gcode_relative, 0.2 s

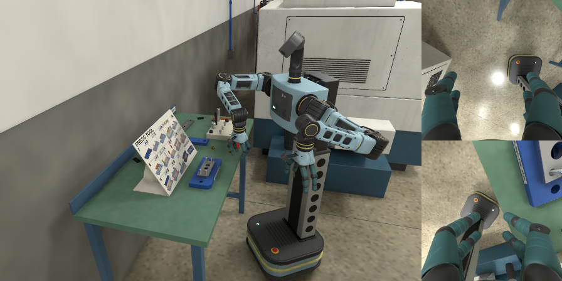R 361 41 960, -5 -3 -100, 53 -85 0, 38, tips 19 -27 131, 19 27 131, -19 27 131, -19 -27 131. L 300 482 1080, 0 0 -100, 0 -100 0, 112, tips 19 66 131, 19 -66 131, -19 -66 131, -19 66 131. Base. Camera 882 1248 1738, -26 -84 -47, -95 31 -3

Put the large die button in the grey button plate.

T1 G91 G1 X-0.8 Y-7.7 Z-1.7 A0.2 B-0.4 C-6.0 S38.2
